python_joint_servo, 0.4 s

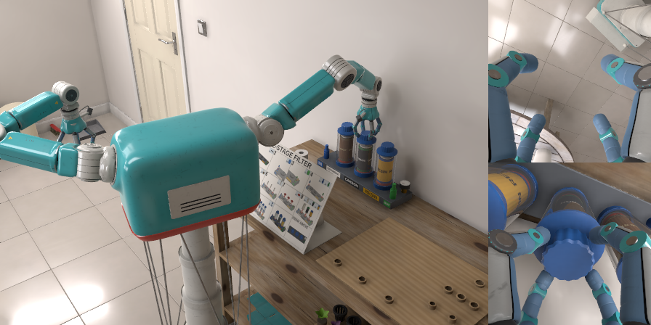R joints -16 120 -46 68 -27 57 135, 179 -790 226, 0 -1 -100, 98 -21 1, 53, tips 0 -33 123, 34 0 123, 0 33 123, -33 0 124. L joints 76 79 -53 125 -73 98 -31, 355 295 346, 0 0 -100, -9 -100 0, 80, tips 0 46 123, 47 0 123, 0 -47 123, -46 0 123. Torso joints 582. Base. Camera -1408 338 1259, 80 -30 -52, -38 -92 -5
right.servo_j([-0.287, 2.100, -0.802, 1.184, -0.465, 0.992, 2.354])
right.gripper.move(0.053)
right.move_thumb(0.000, -0.033, 0.123)
right.move_index(0.034, 0.000, 0.123)
right.move_middle(0.000, 0.033, 0.123)
right.move_ring(-0.033, 0.000, 0.124)
left.servo_j([1.326, 1.386, -0.925, 2.175, -1.282, 1.714, -0.537])
left.gripper.move(0.080)
left.move_thumb(0.000, 0.046, 0.123)
left.move_index(0.047, 0.000, 0.123)
left.move_middle(0.000, -0.047, 0.123)
left.move_ring(-0.046, 0.000, 0.123)
torso.move(0.582)
base.move(0.000, 0.000, 0.000)

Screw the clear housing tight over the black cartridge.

right.servo_j([-0.175, 2.085, -0.875, 1.191, -0.518, 1.002, 1.600])
right.gripper.move(0.057)
right.move_thumb(0.000, -0.035, 0.123)
right.move_index(0.036, 0.000, 0.123)
right.move_middle(0.000, 0.035, 0.123)
right.move_ring(-0.036, 0.000, 0.124)
